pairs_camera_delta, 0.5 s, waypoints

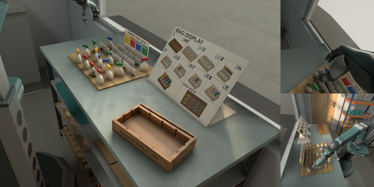R -292 -430 1377, -2 78 63, 56 -51 65, 56, tips 15 11 124, 21 82 126, 4 82 125. Base. Camera 642, 5 -82 -57

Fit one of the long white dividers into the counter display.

position x=+103 y=+76 z=-14 rotation rx=+3.2 ry=+10.5 rz=+4.6 grip=-33 thumb thumb_x=+0 thumb_y=+18 thumb_z=+0 index index_x=+0 index_y=-17 index_z=+0 middle middle_x=+0 middle_y=-17 middle_z=+0 | base forward=+0 left=+0 turn_left=+0.0
